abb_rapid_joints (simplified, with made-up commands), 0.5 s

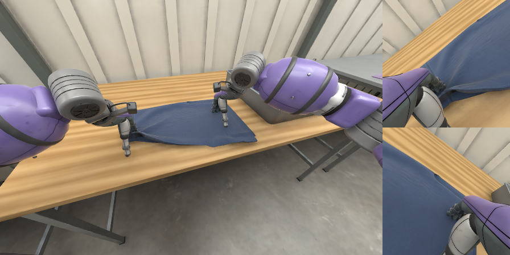R joints 114 48 -72 100 -118 79 -134, 600 -189 826, -14 -1 -99, 99 6 -14, 96, tips 15 -12 123, 21 106 124, 4 107 125, -13 107 122. L joints 109 48 -69 120 57 -92 68, 521 144 828, -14 -1 -99, -99 -5 14, 96, tips 15 13 123, 21 -105 124, 4 -107 125, -13 -107 122. Torso joints 264. Base. Head -9 43. Camera 209 -12 1151, 72 -11 -68, -15 -99 0
T_ROB_R: MoveAbsJ [113.6,48.3,-72.3,99.9,-118.0,79.4,-133.5], v10, fine, tool0;
T_ROB_R: g_MoveTo 96.0;
T_ROB_R: Set_thumb [14.7,-11.8,123.1];
T_ROB_R: Set_index [21.1,106.0,124.1];
T_ROB_R: Set_middle [3.8,106.6,125.3];
T_ROB_R: Set_ring [-12.6,106.8,121.7];
T_ROB_L: MoveAbsJ [109.4,48.3,-68.9,119.5,57.2,-92.4,68.0], v10, fine, tool0;
T_ROB_L: g_MoveTo 96.0;
T_ROB_L: Set_thumb [14.7,12.5,122.8];
T_ROB_L: Set_index [21.1,-105.1,124.4];
T_ROB_L: Set_middle [3.6,-106.7,124.7];
T_ROB_L: Set_ring [-12.7,-107.2,121.7];
Set_torso [263.9];
Set_base [0.0,0.0,0.0];
Set_head [-8.7,43.1];

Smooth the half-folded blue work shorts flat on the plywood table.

T_ROB_R: MoveAbsJ [113.5,48.1,-72.4,99.6,-117.7,79.5,-133.7], v10, fine, tool0;
T_ROB_R: g_MoveTo 95.4;
T_ROB_R: Set_thumb [14.7,-11.9,123.6];
T_ROB_R: Set_index [20.5,106.0,124.1];
T_ROB_R: Set_middle [4.8,106.3,125.5];
T_ROB_R: Set_ring [-12.6,106.6,121.6];
T_ROB_L: MoveAbsJ [109.2,48.5,-68.7,120.4,57.6,-92.9,68.5], v20, fine, tool0;
T_ROB_L: Set_thumb [14.8,12.6,123.4];
T_ROB_L: Set_index [21.2,-106.2,124.4];
T_ROB_L: Set_middle [3.4,-103.2,127.1];
T_ROB_L: Set_ring [-12.7,-107.2,121.8];
Set_base [-0.1,0.0,0.0];
Set_head [-8.8,43.1];
